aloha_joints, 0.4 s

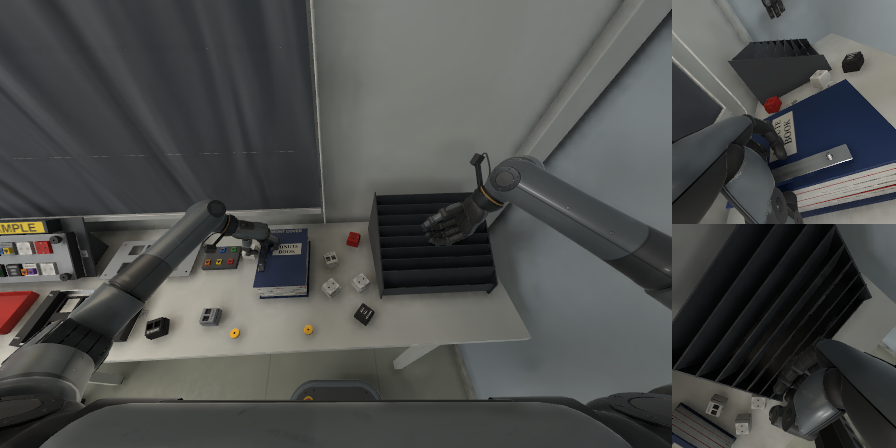R joints 20 76 -23 115 97 -80 122, 500 -250 253, -3 87 -50, 2 -50 -87, 13, tips 17 32 123, 25 62 125, 6 61 125, -14 62 121. L joints 19 47 -25 89 88 -67 -57, 536 235 86, -6 -11 -99, -32 94 -9, 25, tips 17 -16 108, 26 -71 109, 6 -44 70, -13 -40 64. Torso joints 722. Base. Head 0 50. Camera 127 0 722, 64 0 -77, 0 -100 0
[0.337, 0.815, -0.432, 1.551, 1.531, -1.169, -0.992, 0.26, 0.017, -0.016, 0.108, 0.026, -0.071, 0.109, 0.006, -0.044, 0.070, -0.013, -0.040, 0.064, 0.355, 1.320, -0.399, 2.003, 1.692, -1.394, 2.134, 0.14, 0.017, 0.032, 0.123, 0.025, 0.062, 0.125, 0.006, 0.061, 0.125, -0.014, 0.062, 0.121, 0.722, 0.000, 0.000, 0.000, -0.002, 0.880]

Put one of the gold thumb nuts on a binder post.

[0.334, 0.832, -0.420, 1.583, 1.536, -1.180, -0.968, 0.22, 0.017, -0.020, 0.108, 0.026, -0.072, 0.109, 0.006, -0.044, 0.075, -0.013, -0.040, 0.066, 0.355, 1.320, -0.399, 2.003, 1.692, -1.394, 2.134, 0.14, 0.017, 0.032, 0.123, 0.024, 0.062, 0.125, 0.006, 0.061, 0.125, -0.014, 0.062, 0.121, 0.722, 0.000, 0.000, 0.000, -0.002, 0.880]
